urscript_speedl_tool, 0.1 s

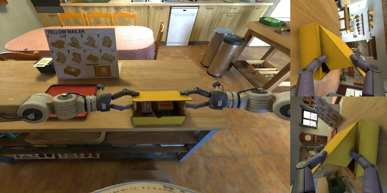R 167 356 303, -92 29 28, 31 95 5, 60, tips 0 -39 146, 0 38 146. L -49 356 297, 89 28 34, 31 -95 -3, 60, tips 0 39 146, 0 -38 146. Base. Head 0 48. Camera 481, 0 75 67, 100 0 0

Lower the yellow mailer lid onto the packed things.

speedl(in_tool([0.089, 0.016, -0.168, -0.17, -0.19, -0.20]), a=5) # right
rq_move(95) # right
set_thumb([0.000, -0.100, 0.001]) # right
set_index([0.000, 0.101, 0.000]) # right
speedl(in_tool([0.000, 0.000, 0.000, 0.00, 0.00, 0.00]), a=5) # left
rq_move(138) # left
set_thumb([0.000, 0.000, 0.000]) # left
set_index([0.000, 0.000, 0.000]) # left
set_base([0.000, 0.000, 0.00])
set_head([0.00, 0.00])
